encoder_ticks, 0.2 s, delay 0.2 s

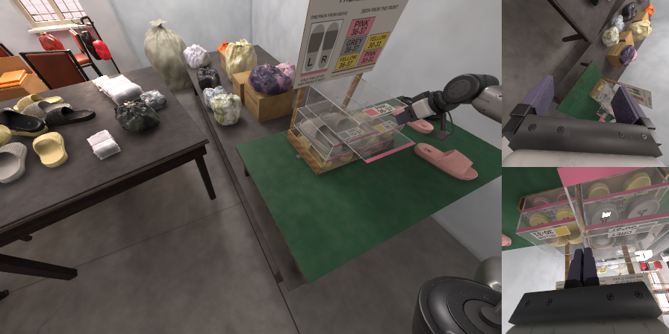R joints 60 109 -66 82 107 -58 -15, 327 -787 274, 48 -12 -87, 23 97 -1, 2. L joints 129 38 -76 87 104 -91 86, 505 168 654, 55 -33 -76, 30 -77 56, 94. Torso joints 262. Base. Head -36 52. Camera 221 -44 661, 50 -36 -79, -59 -81 0
2729,3289,1302,2977,3263,1389,1880,2,3514,2483,1187,3039,3232,1011,3030,94,262,0,0,2048,1639,2639

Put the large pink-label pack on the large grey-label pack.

2729,3261,1254,2953,3283,1436,1858,0,3514,2483,1187,3040,3232,1011,3031,94,262,0,0,2048,1639,2641
